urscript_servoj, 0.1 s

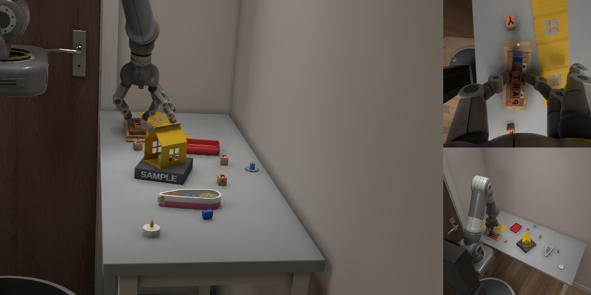R joints 2 27 15 135 22 20 -18, 427 148 57, 1 26 -97, 100 -4 0, 30, tips 0 -28 176, 30 109 170, 0 25 178, -30 105 171. Torso joints 787. Camera 188 -1761 617, 25 91 -32, 97 -23 8
servoj([0.0301, 0.4690, 0.2581, 2.3532, 0.3887, 0.3467, -0.3069])
rq_move(205)
set_thumb([0.000, -0.028, 0.176])
set_index([0.030, 0.109, 0.170])
set_middle([0.000, 0.025, 0.178])
set_ring([-0.030, 0.105, 0.171])
set_torso([0.787])

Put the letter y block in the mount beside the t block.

servoj([-0.0868, 0.4177, 0.1840, 2.3617, 0.4025, 0.3604, -0.1453])
rq_move(196)
set_thumb([0.000, -0.030, 0.176])
set_index([0.030, 0.120, 0.161])
set_middle([0.000, 0.028, 0.178])
set_ring([-0.030, 0.121, 0.160])
